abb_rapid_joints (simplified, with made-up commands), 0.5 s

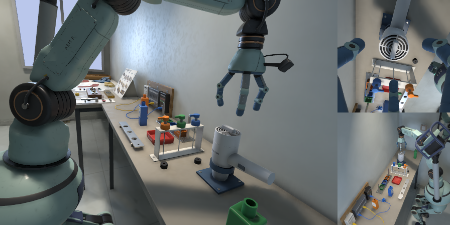R joints 32 18 72 6 80 163, 451 -265 253, 0 -1 -100, -97 26 0, 96, tips 0 -56 146, 48 28 147, -48 28 147. Torso joints 167. Base. Camera 61 -588 351, 44 85 -28, 89 -44 8
MoveAbsJ [31.8,18.1,72.4,5.6,79.8,162.6], v10, fine, tool0;
g_MoveTo 95.9;
Set_thumb [0.0,-56.3,146.2];
Set_index [48.3,28.0,147.0];
Set_middle [-48.3,28.0,147.0];
Set_torso [167.0];
Set_base [0.0,0.0,0.0];

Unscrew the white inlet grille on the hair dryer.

MoveAbsJ [31.2,17.8,76.2,5.6,76.4,163.4], v50, fine, tool0;
g_MoveTo 96.3;
Set_thumb [0.0,-57.0,146.5];
Set_index [48.6,28.2,147.0];
Set_middle [-48.5,28.2,147.0];
